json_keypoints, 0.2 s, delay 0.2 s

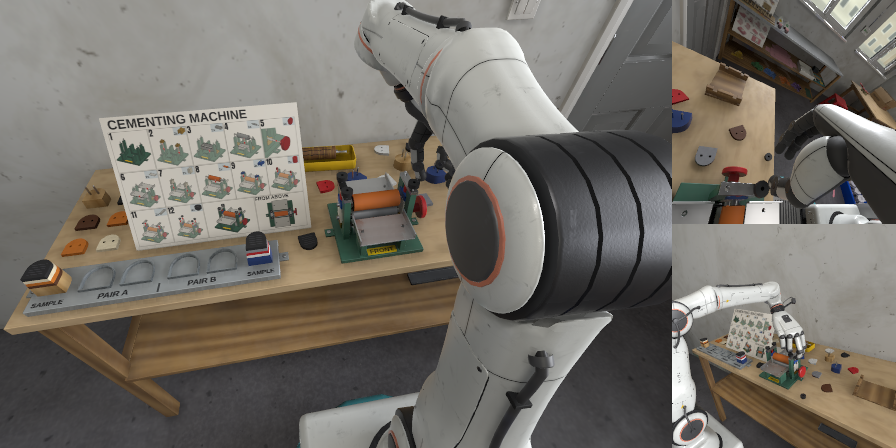R 508 -154 189, 0 1 -100, -37 -93 -1, 39, tips 21 37 176, 34 96 178, 9 97 177, -14 58 90, -31 56 79. Base. Head -10 46. Camera 21 143 588, 69 -12 -72, -17 -99 0
{"arm": {"points": [508.4, -155.0, 308.9, 518.6, -126.4, 189.2, 497.1, -181.0, 188.7], "thumb": [20.9, 36.5, 176.1], "index": [34.0, 95.8, 178.3], "middle": [9.1, 97.2, 177.3], "ring": [-14.2, 58.3, 90.1], "little": [-30.9, 55.9, 79.2]}, "base": [0.0, 0.0, 0.000], "head": [-0.170, 0.799]}

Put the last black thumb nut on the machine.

{"arm": {"points": [471.8, -205.0, 281.9, 465.6, -176.0, 162.0, 478.3, -232.8, 161.8], "thumb": [21.0, 36.6, 176.1], "index": [34.0, 95.7, 178.3], "middle": [9.1, 96.2, 178.3], "ring": [-14.2, 57.2, 94.0], "little": [-30.4, 55.9, 82.7]}, "base": [0.0, 0.1, 0.001], "head": [-0.167, 0.799]}
